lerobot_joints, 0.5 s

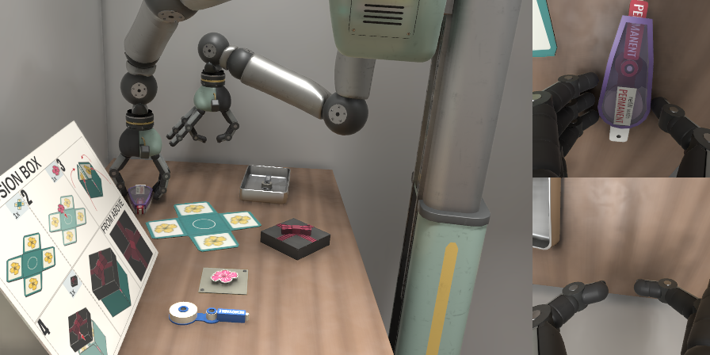R joints -2 -8 20 116 -19 -112 -25, 418 -306 86, 0 -1 -100, 92 39 0, 24, tips 0 -22 129, 23 98 133, 0 20 130, -23 102 129. L joints 75 -17 -121 45 -61 7 1, 525 -100 23, -1 0 -100, 92 39 0, 59, tips 0 41 144, 23 -32 147, 0 -36 146, -23 -32 146. Torso joints 851. Base. Camera 84 1010 504, 13 -93 -35, -99 -16 6
{"right_j1.pos": -2.0, "right_j2.pos": -7.7, "right_j3.pos": 19.6, "right_j4.pos": 115.8, "right_j5.pos": -18.7, "right_j6.pos": -111.7, "right_j7.pos": -25.3, "right_grip.pos": 19, "right_thumb_x.pos": 0.0, "right_thumb_y.pos": -21.7, "right_thumb_z.pos": 128.7, "right_index_x.pos": 23.0, "right_index_y.pos": 98.3, "right_index_z.pos": 132.9, "right_middle_x.pos": 0.0, "right_middle_y.pos": 19.9, "right_middle_z.pos": 130.3, "right_ring_x.pos": -23.0, "right_ring_y.pos": 102.5, "right_ring_z.pos": 129.2, "left_j1.pos": 74.8, "left_j2.pos": -17.3, "left_j3.pos": -120.8, "left_j4.pos": 45.1, "left_j5.pos": -61.4, "left_j6.pos": 7.1, "left_j7.pos": 1.3, "left_grip.pos": 47, "left_thumb_x.pos": 0.0, "left_thumb_y.pos": 41.1, "left_thumb_z.pos": 144.2, "left_index_x.pos": 23.0, "left_index_y.pos": -32.0, "left_index_z.pos": 146.7, "left_middle_x.pos": 0.0, "left_middle_y.pos": -35.7, "left_middle_z.pos": 146.4, "left_ring_x.pos": -23.0, "left_ring_y.pos": -31.6, "left_ring_z.pos": 146.4, "t1.pos": 850.8, "forward.pos": 0.0, "left.pos": 0.0, "turn_left.pos": 0.0}

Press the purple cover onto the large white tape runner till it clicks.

{"right_j1.pos": -2.1, "right_j2.pos": -7.7, "right_j3.pos": 19.6, "right_j4.pos": 115.8, "right_j5.pos": -18.7, "right_j6.pos": -111.7, "right_j7.pos": -25.3, "right_grip.pos": 19, "right_thumb_x.pos": 0.0, "right_thumb_y.pos": -21.6, "right_thumb_z.pos": 128.7, "right_index_x.pos": 23.0, "right_index_y.pos": 102.3, "right_index_z.pos": 129.0, "right_middle_x.pos": 0.0, "right_middle_y.pos": 20.8, "right_middle_z.pos": 130.3, "right_ring_x.pos": -23.0, "right_ring_y.pos": 102.5, "right_ring_z.pos": 129.1, "left_j1.pos": 82.9, "left_j2.pos": -11.5, "left_j3.pos": -115.2, "left_j4.pos": 63.0, "left_j5.pos": -65.8, "left_j6.pos": 4.2, "left_j7.pos": 10.1, "left_grip.pos": 66, "left_thumb_x.pos": 0.0, "left_thumb_y.pos": 51.7, "left_thumb_z.pos": 145.2, "left_index_x.pos": 23.0, "left_index_y.pos": -49.2, "left_index_z.pos": 146.8, "left_middle_x.pos": 0.0, "left_middle_y.pos": -49.2, "left_middle_z.pos": 146.5, "left_ring_x.pos": -23.0, "left_ring_y.pos": -48.8, "left_ring_z.pos": 146.5, "t1.pos": 850.6, "forward.pos": 0.0, "left.pos": 0.0, "turn_left.pos": 0.0}
